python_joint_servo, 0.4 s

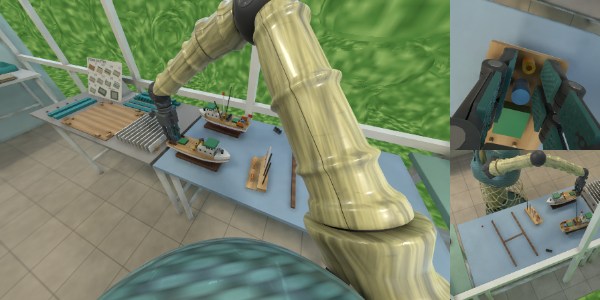R joints 128 -6 38 84 -33 -54 -5, 769 152 909, 0 0 -100, 82 -57 0, 27. Torso joints 556. Base. Camera 131 -13 1407, 70 -12 -71, -16 -99 0
arm.servo_j([2.233, -0.097, 0.670, 1.465, -0.583, -0.943, -0.085])
arm.gripper.move(0.027)
torso.move(0.556)
base.move(0.000, 0.000, 0.000)

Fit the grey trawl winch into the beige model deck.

arm.servo_j([2.250, -0.093, 0.677, 1.465, -0.576, -0.958, -0.088])
arm.gripper.move(0.033)
